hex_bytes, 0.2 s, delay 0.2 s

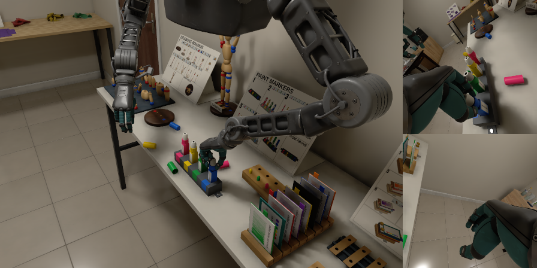R -243 563 923, 0 100 0, -5 0 -100, 40, tips 15 19 125, 23 74 125, 6 75 125, -10 40 66. L 47 673 844, -1 100 -1, 78 0 -62, 18, tips 16 -30 124, 24 -63 125, 5 -63 125, -11 -42 56. Base. Camera 1585, 1 54 84, 100 -1 0

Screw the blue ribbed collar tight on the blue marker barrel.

80080080080080080093C800800800800800800800800800800800800800800800800800800F72800800800800800800800800800800800800800800800
